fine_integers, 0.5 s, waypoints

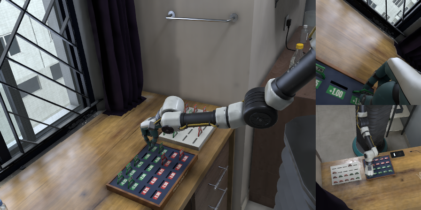R 557 -444 802, 6 -3 -100, 87 -49 6, 1, tips 15 34 125, 17 56 126, 6 44 66, -10 41 59, -22 41 54. Base. Camera 315 503 1531, 18 -85 -50, -98 -15 -9
55739,-44445,80221,26618,15650,562,83,1507,3408,12484,1674,5561,12574,616,4422,6623,-1030,4134,5914,-2177,4054,5350,0,0,0

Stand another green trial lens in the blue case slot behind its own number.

55793,-44441,81651,26603,15644,594,1260,1508,2666,12479,1514,6670,12572,626,4358,7203,-1018,4111,6448,-2078,3851,5813,1,1,3
